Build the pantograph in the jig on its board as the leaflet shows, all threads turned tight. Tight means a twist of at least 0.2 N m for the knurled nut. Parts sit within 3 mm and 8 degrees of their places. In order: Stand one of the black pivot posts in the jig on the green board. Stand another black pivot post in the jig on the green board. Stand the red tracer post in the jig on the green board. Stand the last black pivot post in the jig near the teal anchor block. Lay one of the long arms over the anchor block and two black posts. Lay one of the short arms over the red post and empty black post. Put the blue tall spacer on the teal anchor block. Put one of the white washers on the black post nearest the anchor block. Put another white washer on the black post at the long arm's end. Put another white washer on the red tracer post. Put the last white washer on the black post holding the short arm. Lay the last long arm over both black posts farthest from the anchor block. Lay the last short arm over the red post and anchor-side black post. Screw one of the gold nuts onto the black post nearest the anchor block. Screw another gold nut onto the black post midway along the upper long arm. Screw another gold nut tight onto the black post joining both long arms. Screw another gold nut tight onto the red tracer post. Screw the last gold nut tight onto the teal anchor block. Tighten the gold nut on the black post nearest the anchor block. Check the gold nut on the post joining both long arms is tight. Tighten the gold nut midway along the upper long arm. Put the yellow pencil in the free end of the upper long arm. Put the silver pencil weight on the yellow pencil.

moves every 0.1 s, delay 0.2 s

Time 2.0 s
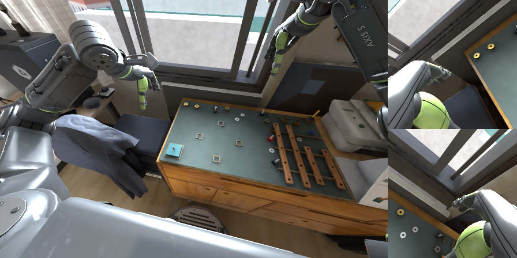C552 R566549358501600499521501598096t515488623i521606624m504606625r487607622l472604602e604542285 L463573345500600499478499402096t515512623i521394624m504394625r487393622l472396602e395563302 E512551

hold
L497500500
hold
hold
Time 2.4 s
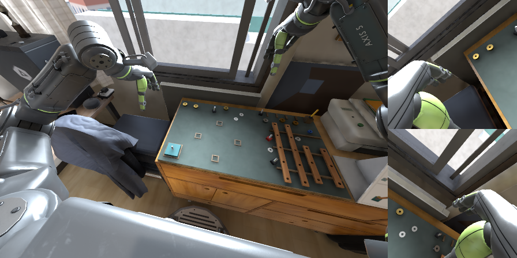C551 R565549358500600499521501598096t515488623i521606624m504606625r487607622l472604602e602542286 L462573345500600499478500402096t515512623i521394624m504394625r487393622l472396602e393563302 E512551

hold
hold
R501501498 L501501499
R500508499e499509500 L500508499e501509500
